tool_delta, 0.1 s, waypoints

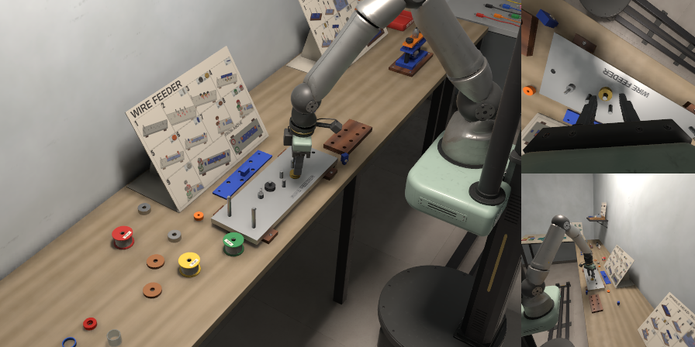R 97 1126 1430, -6 100 7, 0 7 -100, 40. Base. Camera 1201, 0 63 78, 100 0 0

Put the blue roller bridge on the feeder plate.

R502509493508491506500
